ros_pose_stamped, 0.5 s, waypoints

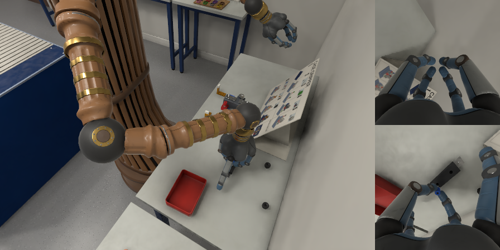R 626 -244 62, 0 0 -100, 100 -7 0, 8, tips 0 -14 178, 125 0 172, 0 14 178, -125 0 172. L 674 459 238, 75 27 -60, -11 95 29, 19, tips 0 19 179, 20 0 179, 0 -19 179, -19 0 179. Base. Camera 654 -721 845, -27 57 -78, 90 43 0
right_pose: {position: {x: 0.6264, y: -0.2438, z: 0.0624}, orientation: {x: -0.733, y: -0.681, z: 0.000, w: 0.000}}
right_gripper: {position: 0.0085}
right_thumb: {thumb_x: 0.0000, thumb_y: -0.0140, thumb_z: 0.1778}
right_index: {index_x: 0.1248, index_y: 0.0001, index_z: 0.1721}
right_middle: {middle_x: -0.0002, middle_y: 0.0141, middle_z: 0.1778}
right_ring: {ring_x: -0.1249, ring_y: -0.0003, ring_z: 0.1720}
left_pose: {position: {x: 0.6742, y: 0.4589, z: 0.2384}, orientation: {x: 0.014, y: 0.896, z: 0.157, w: 0.416}}
left_gripper: {position: 0.0193}
left_thumb: {thumb_x: 0.0000, thumb_y: 0.0195, thumb_z: 0.1790}
left_index: {index_x: 0.0201, index_y: -0.0002, index_z: 0.1792}
left_middle: {middle_x: 0.0000, middle_y: -0.0194, middle_z: 0.1790}
left_ring: {ring_x: -0.0193, ring_y: -0.0002, ring_z: 0.1793}
base: {forward: 0.0000, left: 0.0000, turn_left: 0.000}

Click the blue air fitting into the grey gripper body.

right_pose: {position: {x: 0.5997, y: -0.1725, z: 0.1342}, orientation: {x: -0.733, y: -0.681, z: 0.001, w: 0.001}}
right_gripper: {position: 0.0000}
right_thumb: {thumb_x: 0.0000, thumb_y: 0.0041, thumb_z: 0.1658}
right_index: {index_x: 0.1153, index_y: 0.0001, index_z: 0.1772}
right_middle: {middle_x: -0.0002, middle_y: -0.0121, middle_z: 0.1597}
right_ring: {ring_x: -0.1154, ring_y: -0.0003, ring_z: 0.1771}
left_pose: {position: {x: 0.6740, y: 0.4590, z: 0.2385}, orientation: {x: 0.014, y: 0.896, z: 0.157, w: 0.416}}
left_thumb: {thumb_x: 0.0000, thumb_y: 0.0203, thumb_z: 0.1788}
left_index: {index_x: 0.0199, index_y: 0.0007, index_z: 0.1792}
left_middle: {middle_x: 0.0001, middle_y: -0.0198, middle_z: 0.1792}
left_ring: {ring_x: -0.0194, ring_y: -0.0002, ring_z: 0.1792}
base: {forward: -0.0001, left: 0.0000, turn_left: 0.000}
